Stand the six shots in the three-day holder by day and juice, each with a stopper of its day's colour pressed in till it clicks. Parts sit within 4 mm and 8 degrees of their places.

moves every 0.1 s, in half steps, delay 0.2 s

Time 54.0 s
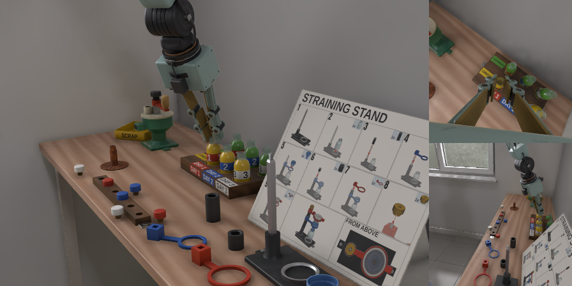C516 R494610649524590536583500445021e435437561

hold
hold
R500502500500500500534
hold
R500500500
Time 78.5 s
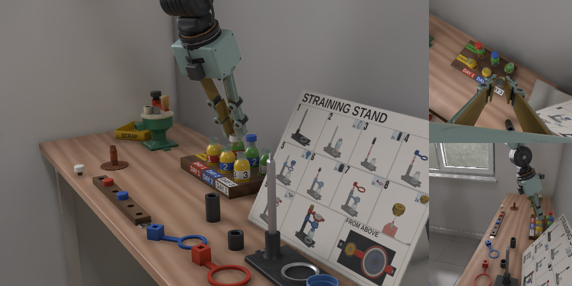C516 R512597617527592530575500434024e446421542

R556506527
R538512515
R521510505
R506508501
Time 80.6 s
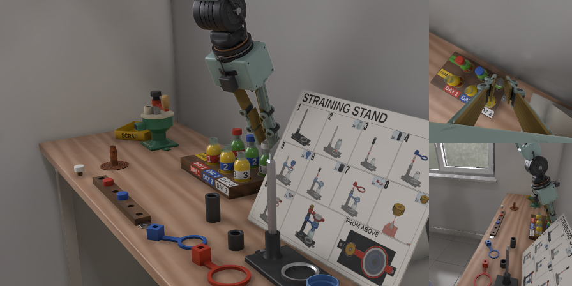C516 R526605623529590531573500432024e453435545

hold
hold
R501532502
R501524502497500502530
R501514502
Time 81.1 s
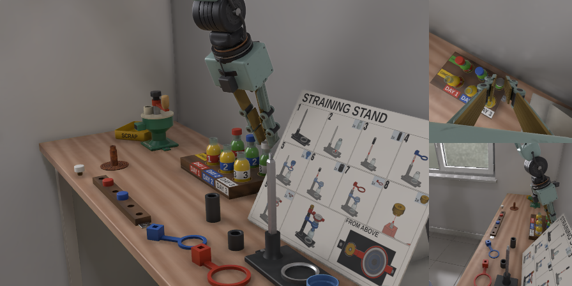C516 R526605623530590532573500432024e453435545

R501506502
R501498502
R500486500
hold
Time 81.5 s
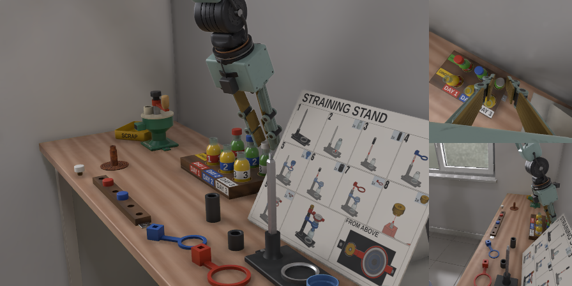C516 R526607623529591530573500432049e453435545

hold
hold
hold
R496486498
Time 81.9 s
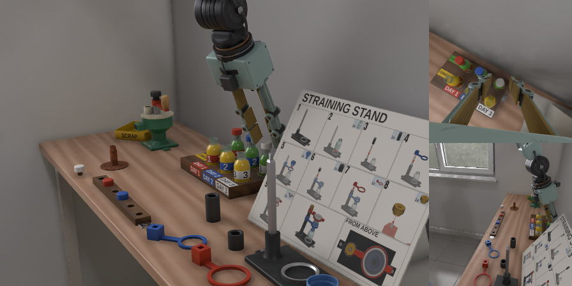C516 R526605623529591530573500432055e453434545

R486472498
R461466490500498500500
R434474483500496500500
R411484477500494500500
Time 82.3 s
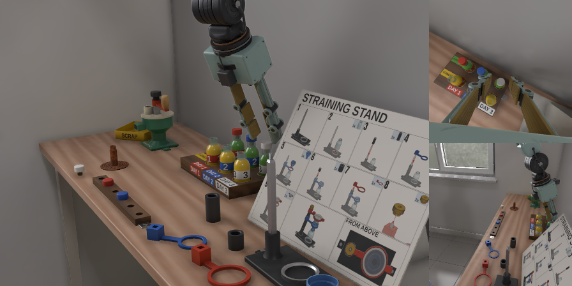C516 R524601623529591531573500432055e452432544

R397496475498492501500
R392508475498492501500
R393514473498492501500
R390518475498492501500
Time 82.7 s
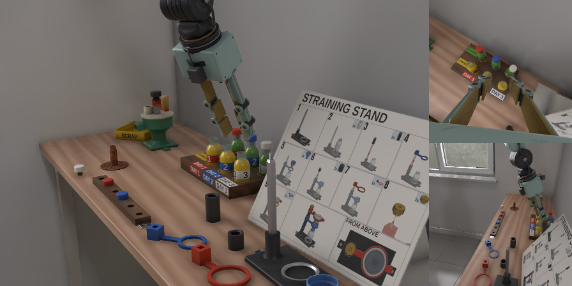C516 R503599617528590533577500436055e442420544

R391522477497490502500
R393522477498490504500
R394524474498490504500
R392526475498490504500
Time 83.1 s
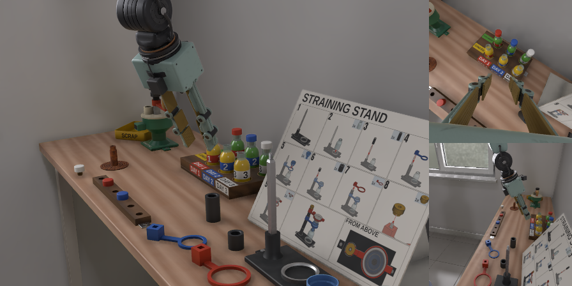C516 R481603611526590535581499441055e434416548

R393528477500490503500
R395530476500490503500
R397532475498488504500
R409532478498488504500
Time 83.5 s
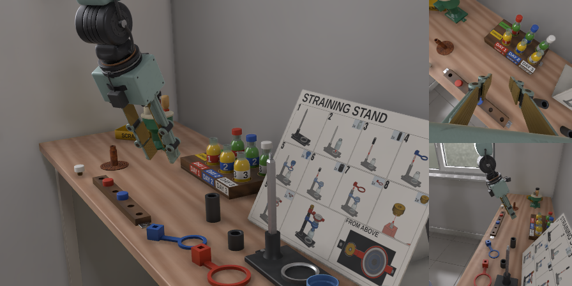C516 R458608606524590537584499446055e425417554

R424530482500490503500
R446528486500494503500
R465522492500496503500
R485514496
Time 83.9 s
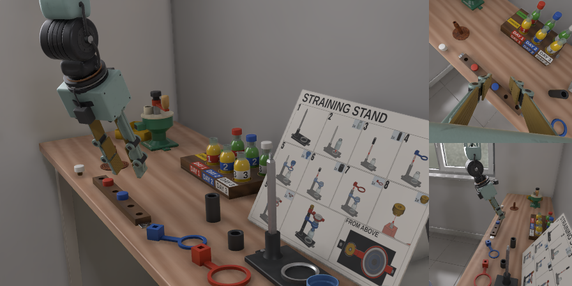C516 R443614602521590538587499452055e420419559

R497508500
R500504500
hold
hold
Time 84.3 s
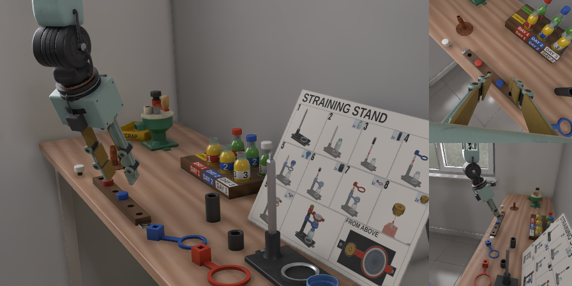C516 R440617601520590538588500452055e419422562

hold
R500512500
R500526500
R500538500
R499540498499500498460
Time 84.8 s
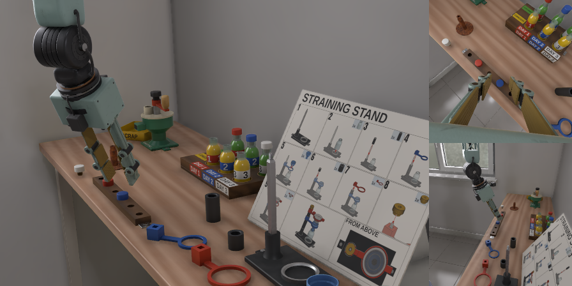C516 R440618601520591538588500453055e420425563

R499528498499500498460
R500518500500500500460
R500506500500500500460
R500502500500500500469
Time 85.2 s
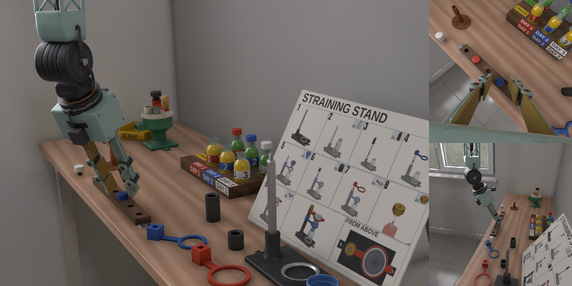C516 R440625601520591537588500453044e421430566

hold
hold
hold
hold
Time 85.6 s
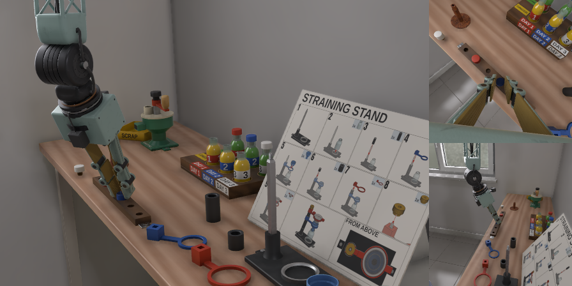C516 R440626601520591537588500453024e421431566

R500486500
R504470502
R515448507
R532438514498502501500
R556436527498506501500
R575444538500508500500
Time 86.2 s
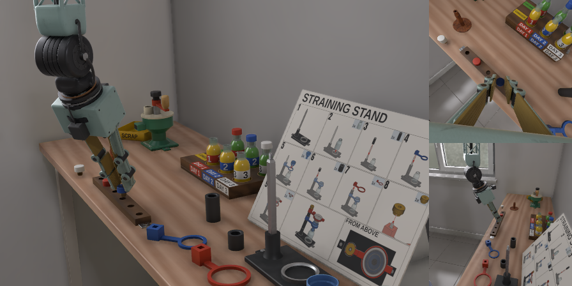C516 R441620602521590538588500453024e420426563

R585454545500508500500
R590460544502508499500
R591466546502508499500
R592472548503508498500
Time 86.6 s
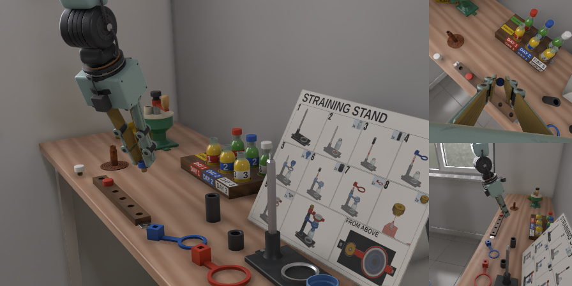C516 R458607610521591535585500448024e425415554

R594474547502506496500
R593476545502506496500
R595480548503508498500
R592484548503506498500
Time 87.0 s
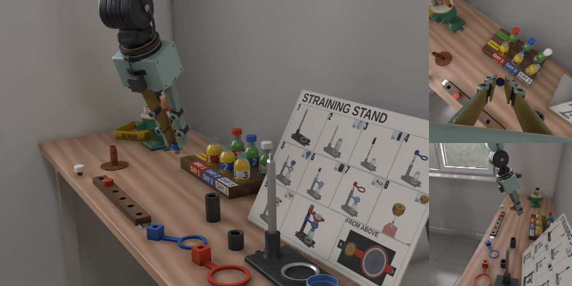C516 R477600620523591534583500444024e431416550

R584488544503506498500
R573494534
R553502524
R535508515502502496500
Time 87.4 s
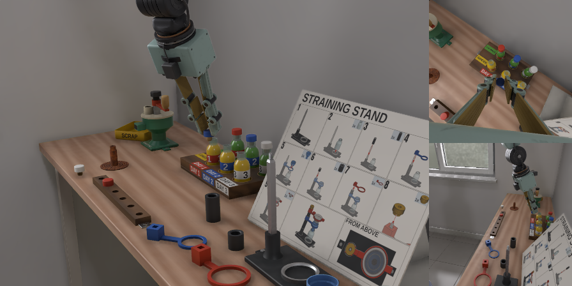C516 R494597628524591533580500440024e436420550

R518510505
R507508500
hold
R500500500
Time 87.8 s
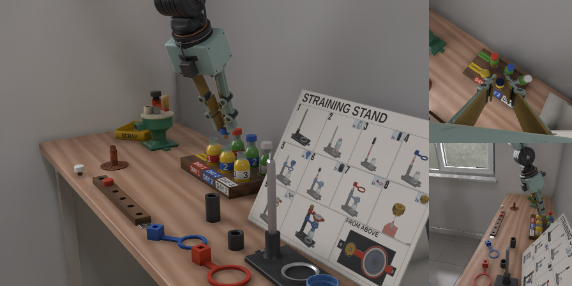C516 R502599632525591533579500439024e439425551

hold
hold
hold
R500508500
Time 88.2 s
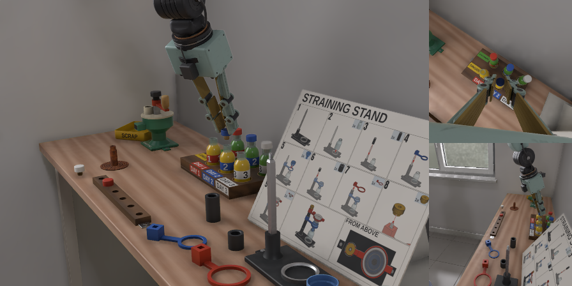C516 R502599632526591533579499439024e439425551

R500516500
R500520500
R500520500
R499520498
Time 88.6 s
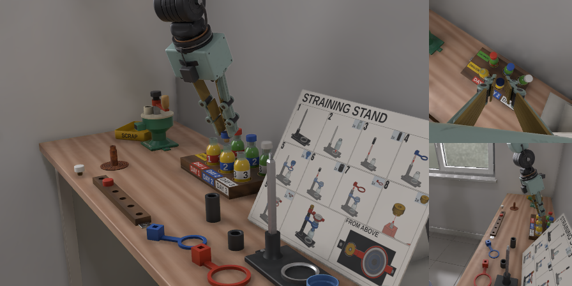C516 R502601632526591533579500439024e440426551

R502524499
R502522499
R500522500
R500524500
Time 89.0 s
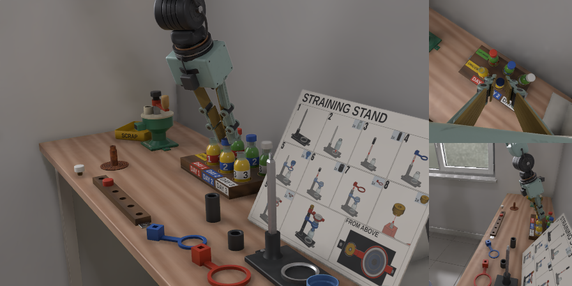C516 R502606632526591534579500439025e441430553

R500530500
R500536500
R500538500
R501540502
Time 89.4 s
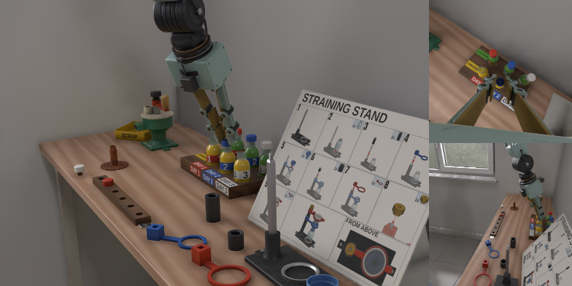C516 R502606632527590534579500439024e441430553

hold
hold
R501530502
R501522502500500503530
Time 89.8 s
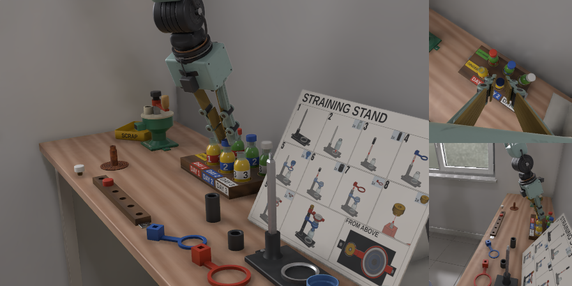C516 R502606632527590534579500439024e441431553

R500514500
R500506500
R501496502498500501500
R500486500
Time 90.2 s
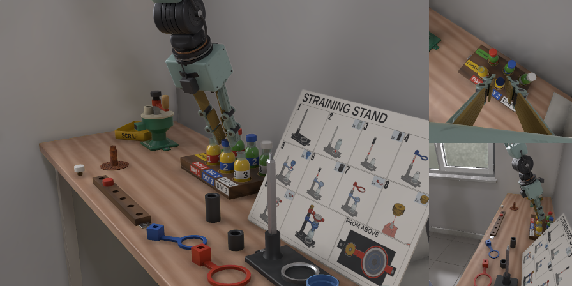C516 R502607632526590534579500439043e441431553

hold
hold
R498498501
hold
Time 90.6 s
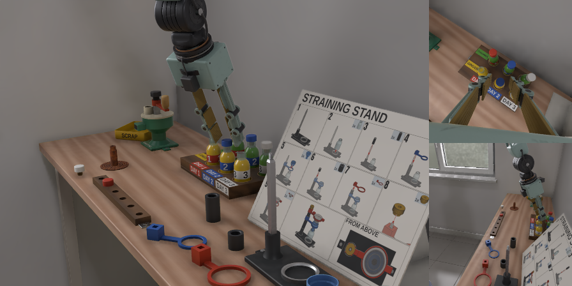C516 R502606632526591533579500439055e441430553

hold
R497486500
R489472498
R463464496500496500500
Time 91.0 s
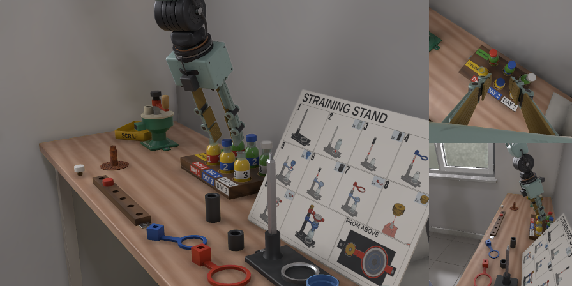C516 R502605632526591533579500439055e441429552

R435470494500494500500
R412482493500492500500
R395494490500490500500
R392508493500490500500
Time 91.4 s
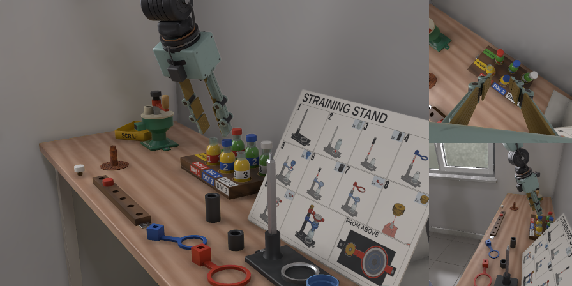C516 R490598631525590535582500442055e434421552

R388516493498490501500
R388520493498488501500
R389522492498488501500
R391524494500488503500
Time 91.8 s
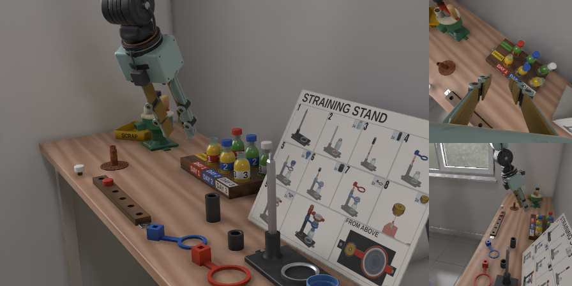C516 R468601629523590537586499448055e423417556

R392528493500488503500
R394532491500486503500
R397534492500486503500
R411538494500488503500
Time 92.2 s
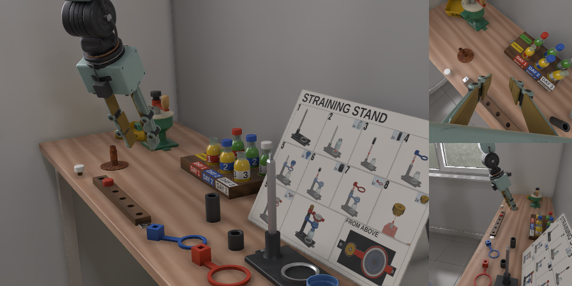C516 R445606627520590539590499456055e413418562

R428540494500490503500
R452536497
R474530498500496503500
R489518498
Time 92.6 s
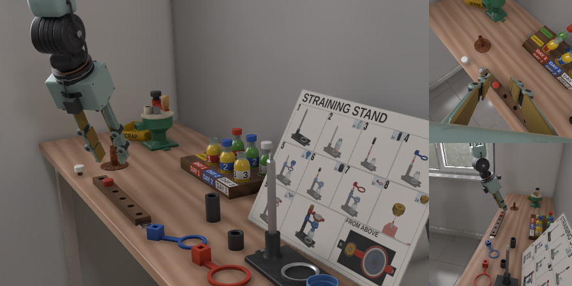C516 R430613626518590540592499462055e406421567

R496510498
hold
hold
R501502502
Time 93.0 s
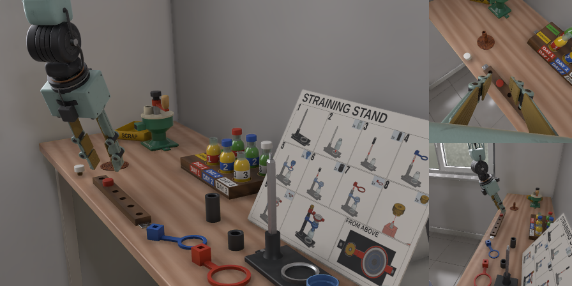C516 R428617626517590541593500463055e405425570

hold
hold
hold
R500512500
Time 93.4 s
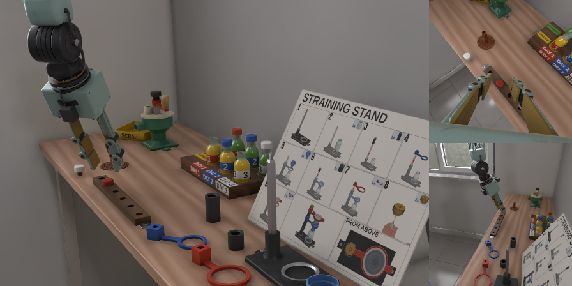C516 R428617626516590541593500463055e406425570

R500526500
R500536500
R500536500500500500460
R500530500500500500460
R500518500500500500460
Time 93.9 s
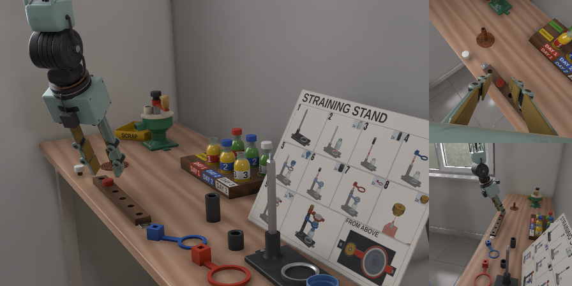C516 R428622626516590540593500463055e407431573

R499506498500500500460
R499502498500500500464
hold
hold
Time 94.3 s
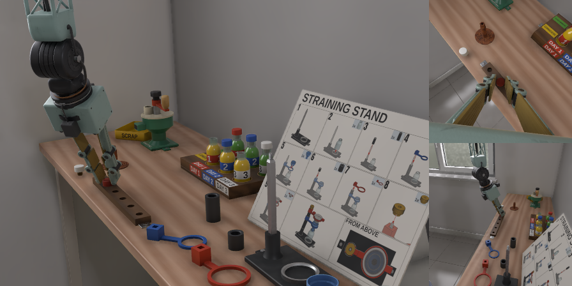C516 R428626626516590540593500463025e407433573

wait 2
R500488500
R503470500
R516448506500502500500
R535436515500504500500
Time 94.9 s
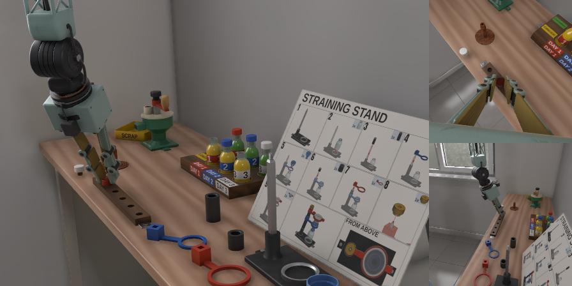C516 R428623626516590540593500463024e407430572

R559436522498506501500
R578442528500508500500
R593452532500510500500
R597460534502510499500
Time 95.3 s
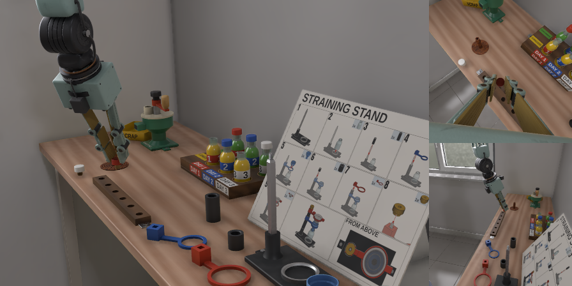C516 R437611629517590539592500460024e409423567

R597466534502510499500
R597472534500510497500
R597474534500510497500
R600476535503508498500
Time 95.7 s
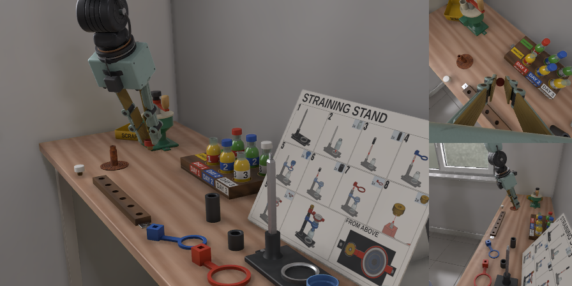C516 R460602637520591537588500453024e419419560

R600480535503508498500
R599482533503508498500
R594488529503508498500
R580494524503506498500
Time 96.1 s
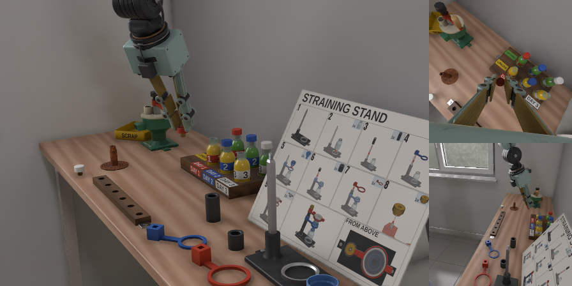C516 R480598645522591536585500448024e427423558

R559504517
R537508511502504496500
R518508505
R507506500
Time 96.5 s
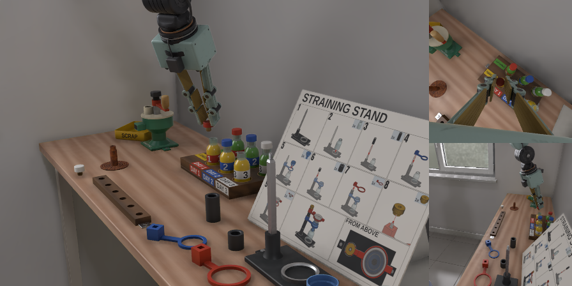C516 R492598648523591536584501445024e432428557

R502504499
hold
hold
hold
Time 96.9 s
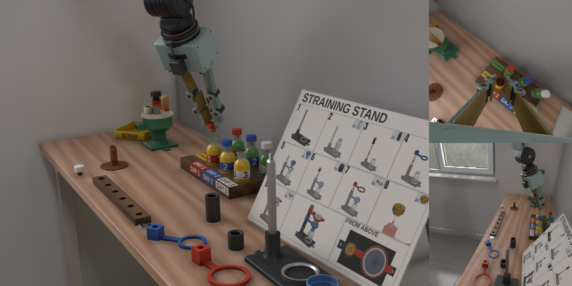C516 R494599649524590536583500444024e433429558

R500508500
R500516500
R502522499
R502520499
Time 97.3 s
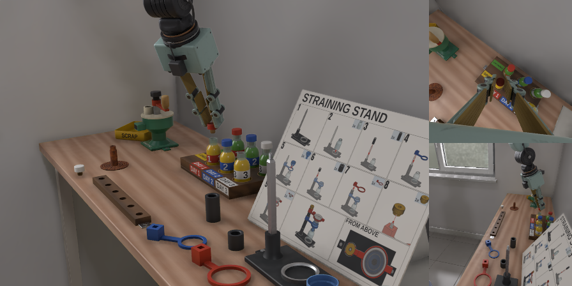C516 R494600649524590536583500444024e433430558

R500520500
R500522500
R500522500
R500522500
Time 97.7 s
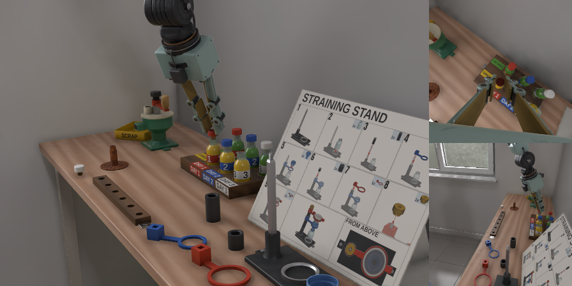C516 R494604649524590536583500444024e434433559

R499524498
R499532498
R500534500
R500538500
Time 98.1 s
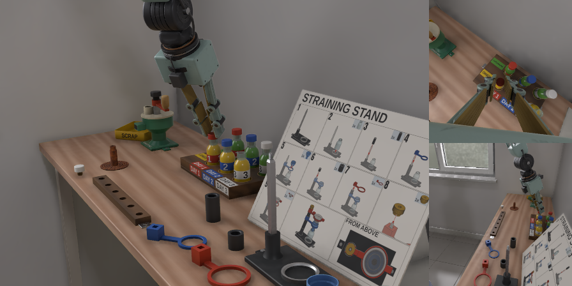C516 R494606649525589537583500444024e434434560

R500538500498500501500
hold
hold
R500530500
